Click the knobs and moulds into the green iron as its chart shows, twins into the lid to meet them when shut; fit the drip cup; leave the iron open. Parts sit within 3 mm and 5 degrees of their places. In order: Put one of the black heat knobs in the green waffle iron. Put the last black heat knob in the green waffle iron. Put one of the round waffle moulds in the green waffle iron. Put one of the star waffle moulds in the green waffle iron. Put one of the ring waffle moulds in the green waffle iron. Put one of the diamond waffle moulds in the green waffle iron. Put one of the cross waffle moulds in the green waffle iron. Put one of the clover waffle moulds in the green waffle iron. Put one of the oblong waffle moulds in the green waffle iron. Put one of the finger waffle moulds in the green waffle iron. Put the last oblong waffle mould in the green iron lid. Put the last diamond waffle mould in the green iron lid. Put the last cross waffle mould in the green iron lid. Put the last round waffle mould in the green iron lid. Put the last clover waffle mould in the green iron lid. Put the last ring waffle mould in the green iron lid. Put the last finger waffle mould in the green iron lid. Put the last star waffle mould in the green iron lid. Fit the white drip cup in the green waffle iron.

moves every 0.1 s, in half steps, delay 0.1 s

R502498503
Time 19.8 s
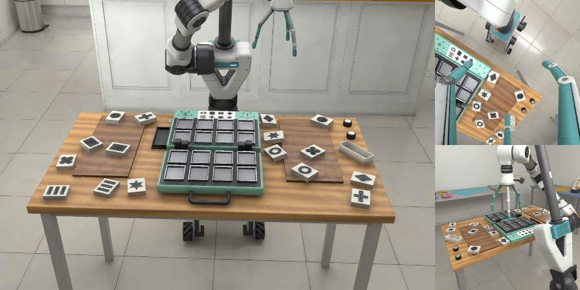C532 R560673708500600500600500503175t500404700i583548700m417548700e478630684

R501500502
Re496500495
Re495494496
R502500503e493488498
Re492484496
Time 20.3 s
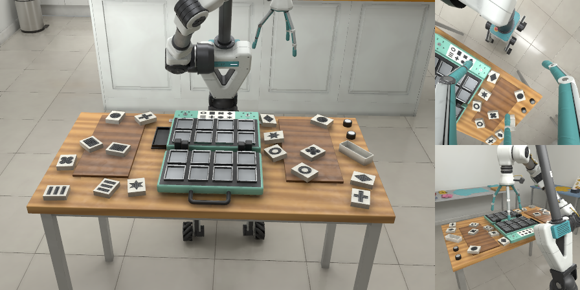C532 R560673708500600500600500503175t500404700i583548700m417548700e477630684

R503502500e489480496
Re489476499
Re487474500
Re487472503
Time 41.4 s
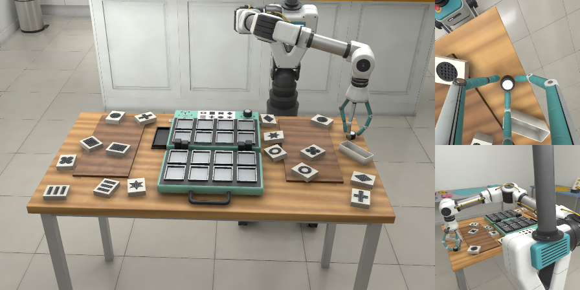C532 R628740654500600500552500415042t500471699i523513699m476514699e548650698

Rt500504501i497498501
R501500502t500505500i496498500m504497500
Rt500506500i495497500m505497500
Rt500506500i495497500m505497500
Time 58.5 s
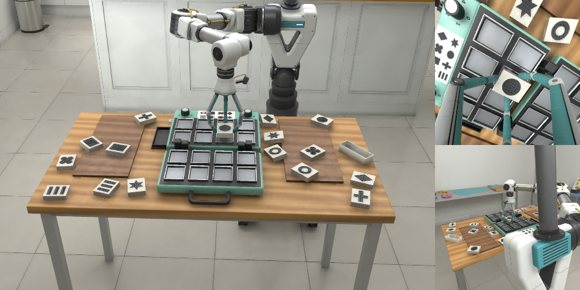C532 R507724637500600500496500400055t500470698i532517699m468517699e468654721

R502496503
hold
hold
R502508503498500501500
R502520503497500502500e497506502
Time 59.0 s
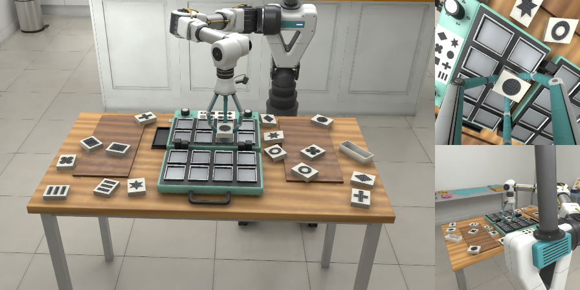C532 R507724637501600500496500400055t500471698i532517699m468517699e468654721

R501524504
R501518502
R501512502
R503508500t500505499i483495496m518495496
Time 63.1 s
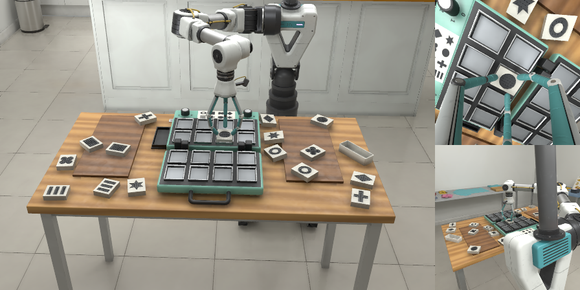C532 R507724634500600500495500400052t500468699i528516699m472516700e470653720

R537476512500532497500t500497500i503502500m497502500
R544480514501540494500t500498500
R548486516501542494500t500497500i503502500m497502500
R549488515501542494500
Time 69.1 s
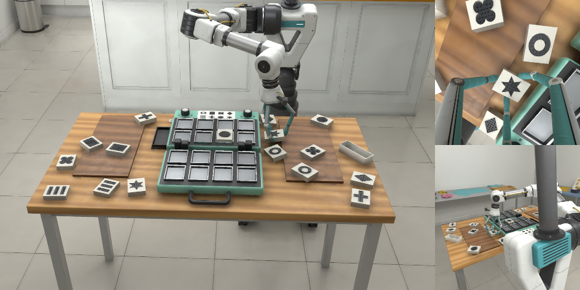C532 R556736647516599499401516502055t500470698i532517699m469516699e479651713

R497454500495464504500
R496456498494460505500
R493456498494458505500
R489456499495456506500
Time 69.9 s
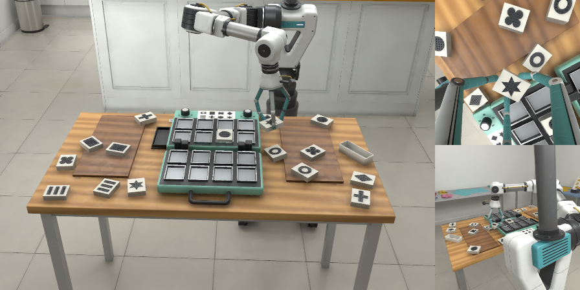C532 R551722646511599499412510453055t500470698i532517699m469516699e480647714

R469476489496458505500
R467480487495458506500
R466486488496458505500
R465492487496456505500
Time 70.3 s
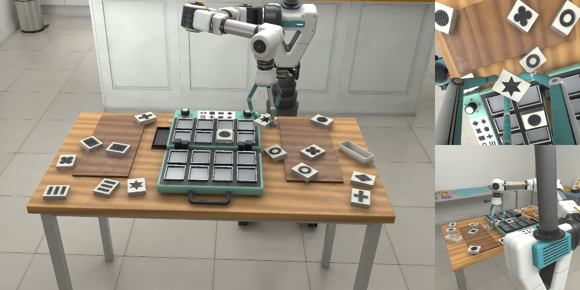C532 R545718643508600500427506432055t500470698i532517699m469516699e480646714

R465494487496456505500
R465496487496456505500i477493495
R465496487498458507500
R463498488498458507500e497506500
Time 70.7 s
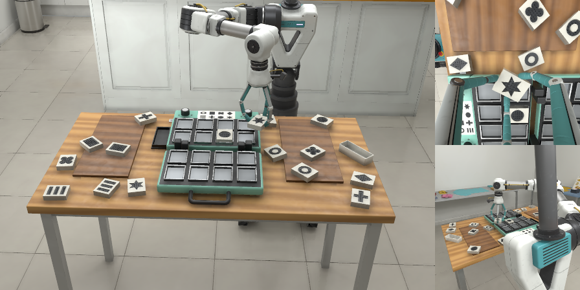C532 R538718641506600500449503414055t500470698i532517699m469516699e478647715

R465500487498458507500e499508498
R465502487499458506500e497510500
R466504488499458506500e496512501
R467508490499460506500e497510500
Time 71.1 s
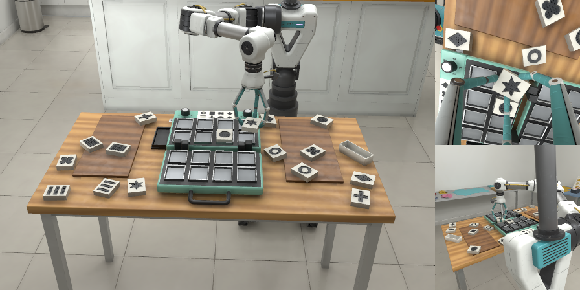C532 R531719638502600500473501404055t500470698i532517699m469516699e478648715

R477510493498464504500
R485512497500472503500
R493514498500482503500m523493495
R497514500
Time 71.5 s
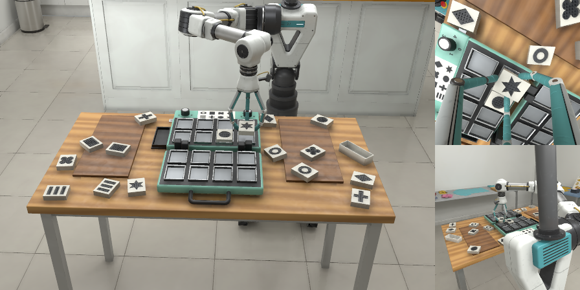C532 R526721636500600500494500400055t500470698i532517699m469516699e477650715

R501510502
hold
R504502502
hold
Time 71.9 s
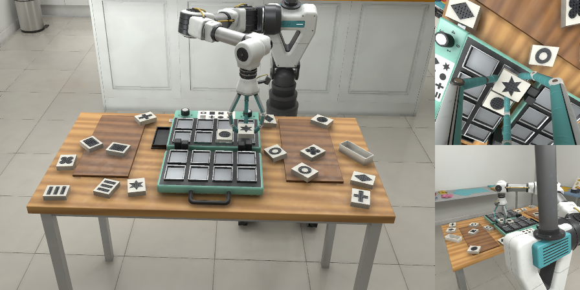C532 R526724636500600500496500400055t500470697i532517699m469517699e477651715

hold
hold
R502506503497500500500
R502516503496500498500
R502522503496500498500
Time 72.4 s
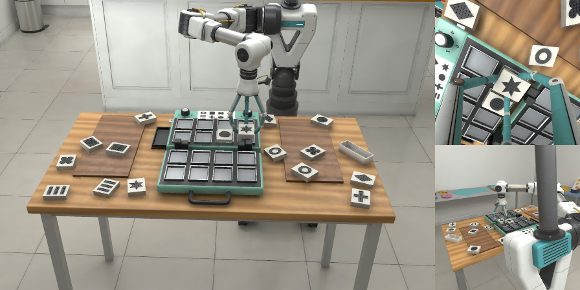C532 R526724636500600500496500400055t500470697i532517699m469517699e477652715

R504520502t500507499i477493495m524493494
R504512502
R501506502t500505499i482495496m518495496
Rt500502500i494498499m506498499
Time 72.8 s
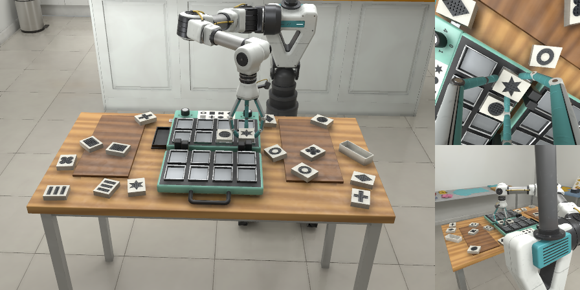C532 R526729636501600498496498400055t500470698i532517699m469517699e475654715

Rt500499500i501500500m499500500
Rt500499500i501501500
Rt500498500i501501500m499501500
Rt500498500i501501500m498501500
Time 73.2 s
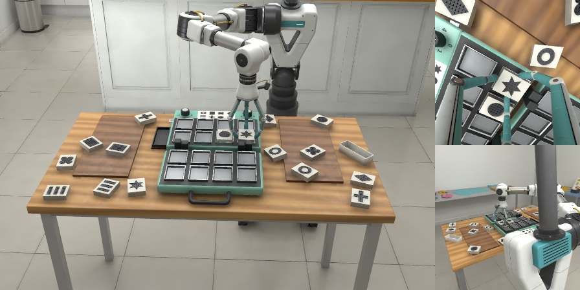C532 R526729636501600498496498400058t500469698i534518699m467517699e475654715

Rt500493500i504503500m496503500
Rt500492501m497503500
Rt500493501i502502500
Ri499501500m500501500
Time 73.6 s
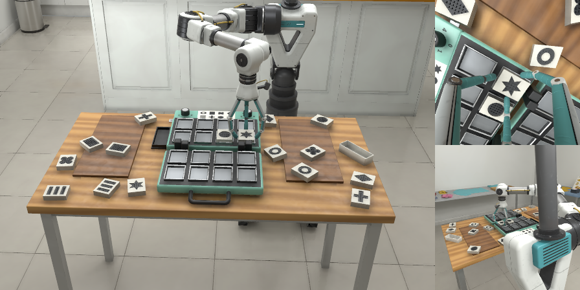C532 R526729636501600498496498400068t500462698i537520699m464520699e475654715

R502496503
R502488503
R502478503i499499500m501500500
R502474499t500504500i495497500m506497500
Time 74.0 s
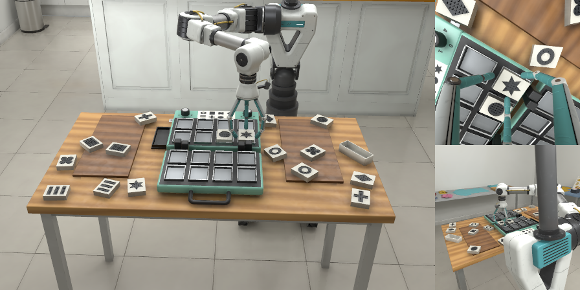C532 R526728636501600498496498400071t500459699i537521699m464521699e475654715

R502476496501500502500t500501500i498499500m502499500
R503484490t500506500i495497500m505497500
R503490488503500500500i496498500m504498500
R501496489503500500500
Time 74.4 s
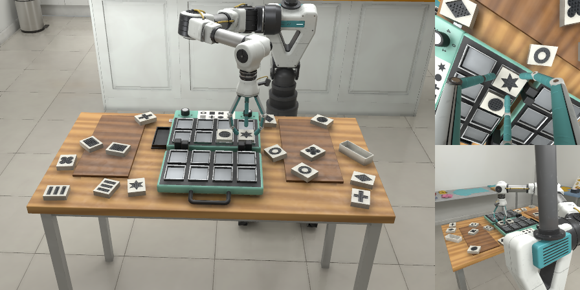C532 R526725635500600499496499400061t500463699i532519699m468518699e477653714

R501502492t500504500i496498500m504498500
R500512497i496498500m504498500
R503520500t500504500i496498500e504508495
R502528503t500504500i494496499m507496499e500510497
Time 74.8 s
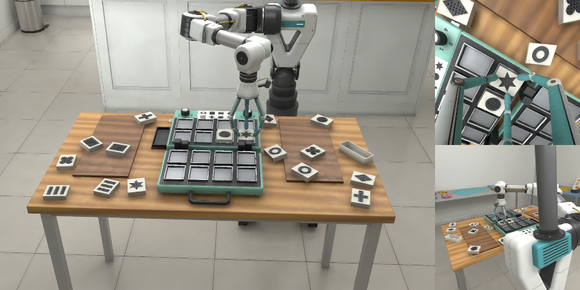C532 R526726633500600500496500400050t500468699i527516699m473516699e479653713

R502534503t500511498i486492497m514492497
R501536502t500517496i479488494m522487494
hold
R501508494t500509499i497498499m504498499
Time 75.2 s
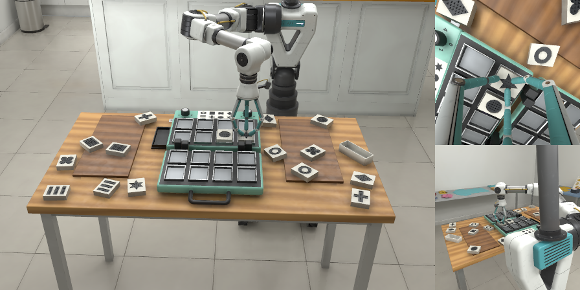C532 R526727634500600500496500400021t500473696i511506695m490506695e479653713

R501486492t500500502i512507504m487508504
R501482492t500494503i520511505m479512505
R502482499t500491503i516509504m483510504
R502486506m491505502
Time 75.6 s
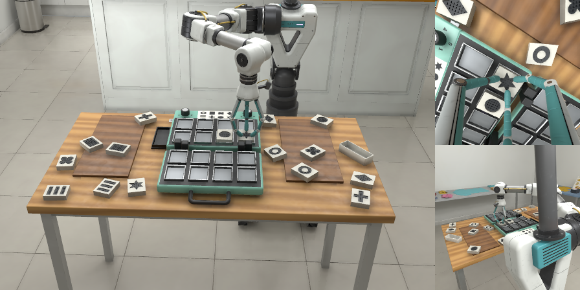C532 R526726633500600501496501400042t500471699i523513698m477513698e479653712

hold
hold
R506482501500498500500t500501500
R510466497500496500500t500498500i503502500m497501500
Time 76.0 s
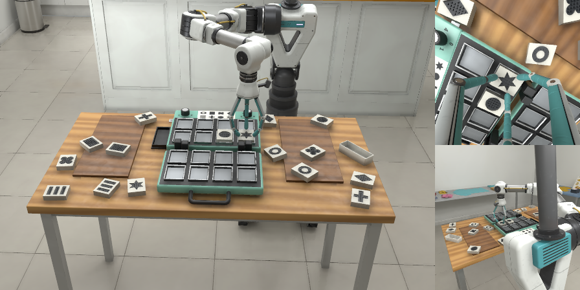C532 R526725633500600500496500400052t500467700i528516699m472516700e479653713

R530458490499486496500t500495500i505503500m495503500
R553462480500476493500t500498500i502501500m498501500
R573474470499466488500t500494500i505503500m495503500e553500467
R583490464499462486500t500498500i502501500m498501500e562506463
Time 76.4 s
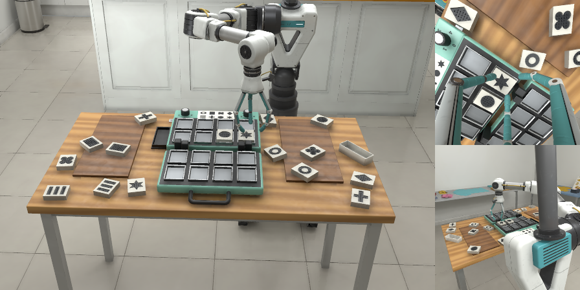C532 R532719630503600500506500400059t500464700i531518699m469518700e482651711

R580512464497462487500t500492500i507504500m493504500
R574530468497462487500t500494500i506503500m494504500
R551544478496468488500i505503500m495503500
R529548488496474491500
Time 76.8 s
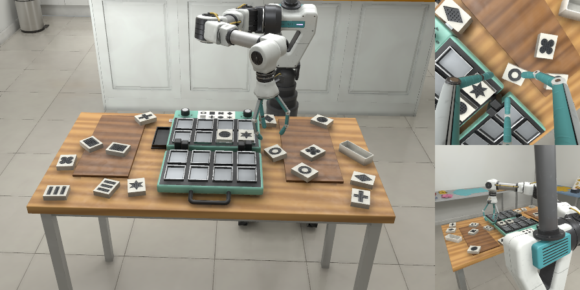C532 R547722624512599501529498404076t500456700i538522699m462522700e492653705

R510538497
R504526502498494497500
R502516503
hold
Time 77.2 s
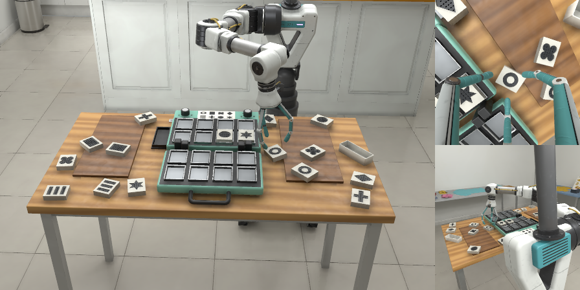C532 R549729623515599500538495407077t500455700i539523699m461523700e493658704

hold
hold
R505520504
R508542504t500502500i498499500m502499500e505520494
R508556504t500505499i494497499m506496499e505524494
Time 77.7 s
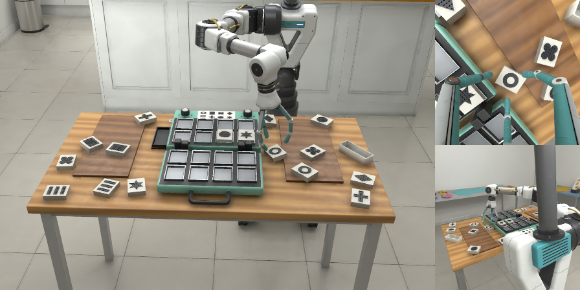C532 R549730623516599500537494407077t500455700i539523699m461523700e493659704

R510550503t500502500i498499500m502499500
R508530504
R505512504
Rm498500500
